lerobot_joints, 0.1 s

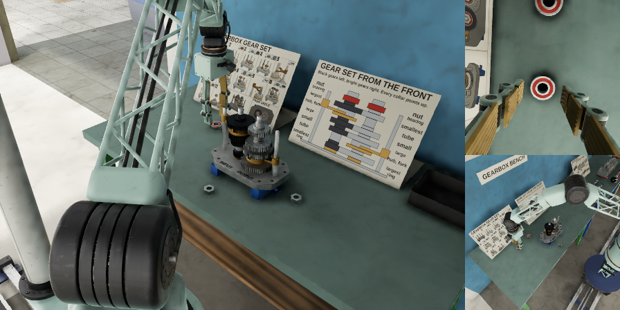R joints -38 61 66 0 53 -52, 811 611 55, 0 0 -100, -100 0 0, 67. Torso joints 155. Camera -160 -394 798, 61 57 -55, 69 -73 0
{"j1.pos": -38.1, "j2.pos": 60.8, "j3.pos": 66.2, "j4.pos": -0.2, "j5.pos": 52.9, "j6.pos": -52.1, "grip.pos": 38, "t1.pos": 155.1}

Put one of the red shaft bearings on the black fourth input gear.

{"j1.pos": -38.1, "j2.pos": 61.8, "j3.pos": 66.5, "j4.pos": -0.1, "j5.pos": 51.6, "j6.pos": -52.1, "grip.pos": 38, "t1.pos": 155.0}
